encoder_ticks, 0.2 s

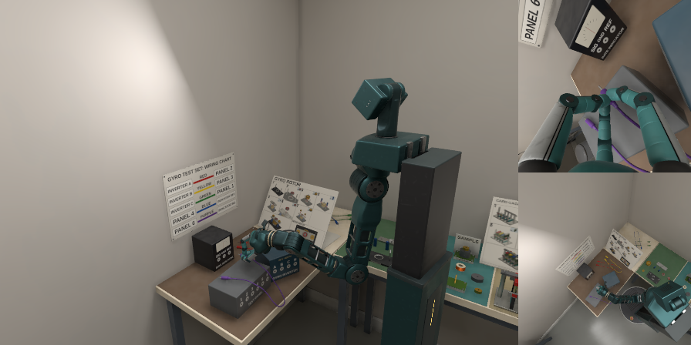R joints -53 0 128 -46 -52 -145, 446 278 151, 70 23 -68, -65 -21 -73, 0, tips 0 1 143, 10 6 150, -10 6 150. Torso joints 632. Base. Camera -456 961 867, 72 -62 -31, -67 -75 -4
1446,2050,3503,1519,1454,398,0,0,1,143,10,6,150,-10,6,150,632,0,0,2048

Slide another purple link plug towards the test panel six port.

1415,2044,3552,1509,1399,370,28,0,13,134,-24,-13,119,24,-12,119,632,0,0,2048
